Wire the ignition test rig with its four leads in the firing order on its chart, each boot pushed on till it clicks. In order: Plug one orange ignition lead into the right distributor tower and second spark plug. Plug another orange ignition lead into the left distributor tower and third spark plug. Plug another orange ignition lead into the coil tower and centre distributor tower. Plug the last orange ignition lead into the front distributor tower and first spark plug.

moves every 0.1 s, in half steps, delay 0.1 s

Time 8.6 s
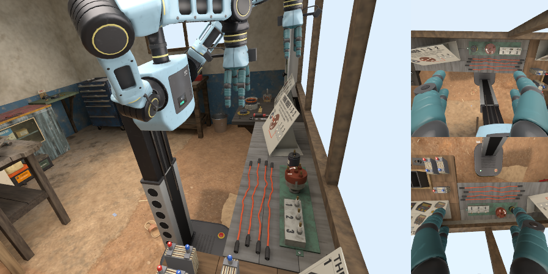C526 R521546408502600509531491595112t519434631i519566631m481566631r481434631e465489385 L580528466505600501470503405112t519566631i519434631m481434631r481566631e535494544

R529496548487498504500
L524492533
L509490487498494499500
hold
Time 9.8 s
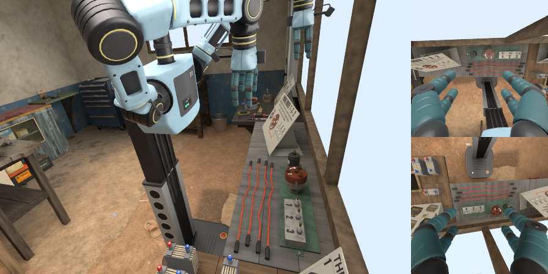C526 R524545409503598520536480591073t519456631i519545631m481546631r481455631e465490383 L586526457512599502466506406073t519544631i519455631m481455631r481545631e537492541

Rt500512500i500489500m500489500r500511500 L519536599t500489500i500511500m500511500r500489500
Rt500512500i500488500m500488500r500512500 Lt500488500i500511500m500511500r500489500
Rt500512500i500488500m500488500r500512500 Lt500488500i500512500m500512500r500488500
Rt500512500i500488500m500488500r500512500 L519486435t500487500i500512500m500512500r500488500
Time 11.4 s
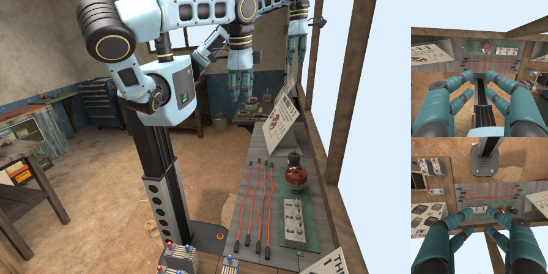C526 R524548406500599511532490594021t519481631i519519631m481519631r481481631e454495374 L585540462497600493475492404022t519519631i519481631m481481631r481519631e538501528

R488496502 L443620411454474542500e557584509
R498504482504502501500 L436628382450464554500e560600516
L435624376446454566500e558616533
R521508493 L435606387443444580500e551626550
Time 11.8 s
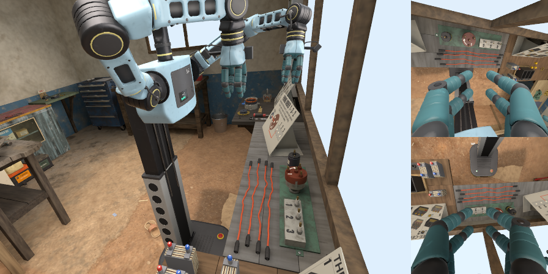C526 R519546407502599511534489593022t519481631i519519631m481519631r481481631e454496374 L573557446478593469490467406022t519519631i519481631m481481631r481519631e549516528

R520502508501500502500 L435574412440432592500e542638568
R506498517500500500500 L437536436439420602500e527644577
R490492516501500497500e475524474 L445498453438408614500e510656583
R484496501 L472470459439398631500e493658582
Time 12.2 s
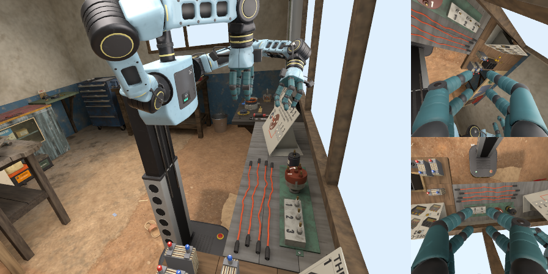C526 R524547408501599512534489594022t519481631i519519631m481519631r481481631e453496373 L564569432459561432545449427022t519519631i519481631m481481631r481519631e554538542

L519458469439390650500e477658577
R508506491503502501500 L578466493443384664500e462648571
L623498527449382675500e453632562
R515504508 L643544562455382677500
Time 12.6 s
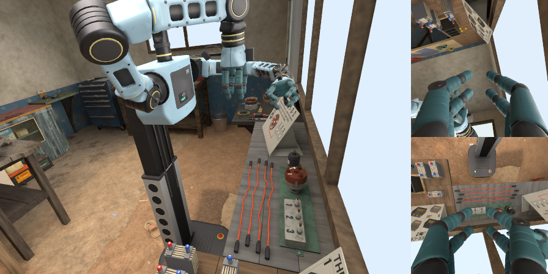C526 R520546406502599514534487593022t519481631i519519631m481519631r481481631e454497373 L565561424482509402598494482022t519519631i519481631m481481631r481519631e550561554

R506502511500500500500 L634598593467382675500
L600652615480386673500e439590539
L557698629494390668500e438582535
L511732642507396662500e433576534
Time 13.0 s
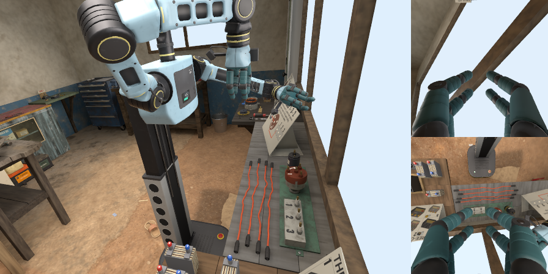C526 R522546408502599514534487593022t519481631i519519631m481519631r481481631e453497372 L587575438542504409557577530022t519519631i519481631m481481631r481519631e540575563

L465746657519402654500e435564532
R512504504 L422740667529410644500e437554531
L382718671537418633500e439546526
R506502506 L350684667545428620500e442540523
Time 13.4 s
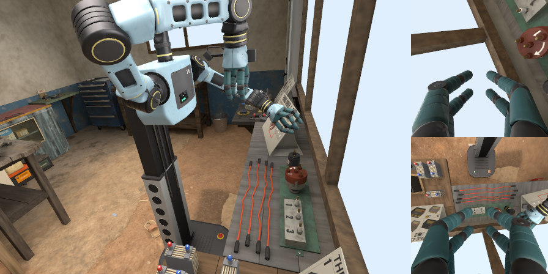C526 R521547407502599514534486593022t519481631i519519631m481519631r481481631e454497373 L583612462558556441465583543022t519519631i519481631m481481631r481519631e529583571

L332644656549440606500e449534517
L330606642551450593500e454528513
L342576628550460581500e461524509
L362550613545468567500e468520504
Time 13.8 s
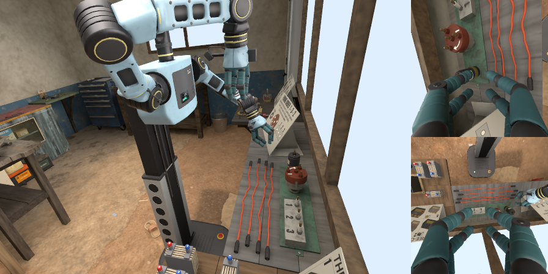C526 R521546407502599514534486593022t519481631i519519631m481519631r481481631e453497372 L557635486530592474416538538022t519519631i519481631m481481631r481519631e521586577

L388532596539478555500e475518502
L415518574532484540500e482516497
R505502503 L443510552522490529500e489516491
L468504530514494517500
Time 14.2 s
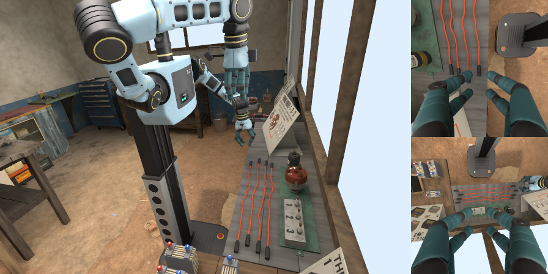C526 R521547408502599514534486593022t519481631i519519631m481519631r481481631e454497373 L538640501505600496405506531022t519519631i519481631m481481631r481519631e517586579

hold
hold
hold
L503504503
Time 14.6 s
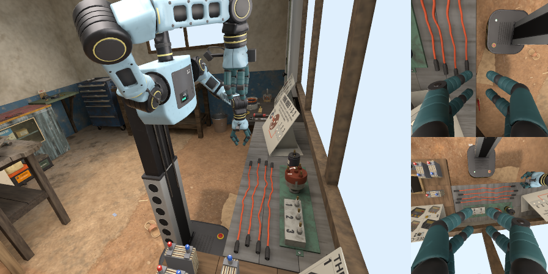C526 R521547407502599514534486593022t519481631i519519631m481519631r481481631e454497373 L535640503500600500404500530022t519519631i519481631m481481631r481519631e516587579

hold
hold
R504502505503500501500
R507506508510500499500
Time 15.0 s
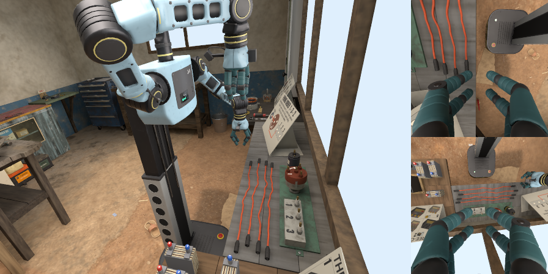C526 R521547407502599514534486593022t519481631i519519631m481519631r481481631e454497373 L535640503500600500404500530022t519519631i519481631m481481631r481519631e516587579

R512510517521502493500e467526475
R520514529536504488500e457532472
R530512539553510481500e448538469
R539506548569516473500e439550463
